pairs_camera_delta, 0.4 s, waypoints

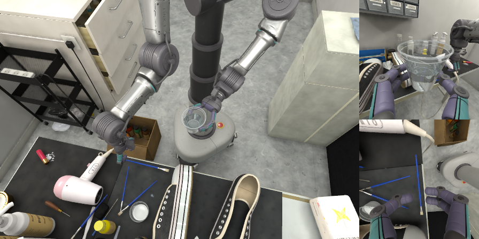R -165 108 666, 5 52 85, 26 -83 49, 16, tips 0 -14 84, 8 13 85, -8 13 85. L 45 13 576, -62 75 -24, -77 -52 36, 39, tips 0 31 96, 8 -21 97, -8 -18 97. Camera 689, -5 -51 -86

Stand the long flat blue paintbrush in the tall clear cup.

R: position x=+2 y=+6 z=+9 rotation rx=+0.0 ry=-0.1 rz=-0.1 grip=-1 thumb thumb_x=+0 thumb_y=+0 thumb_z=+0 index index_x=+0 index_y=+1 index_z=+0 middle middle_x=+0 middle_y=-1 middle_z=-1 | L: position x=+0 y=+0 z=+0 rotation rx=-0.1 ry=+0.3 rz=+0.7 grip=-14 thumb thumb_x=+0 thumb_y=-7 thumb_z=+0 index index_x=+0 index_y=+4 index_z=-2 middle middle_x=+0 middle_y=+5 middle_z=-1
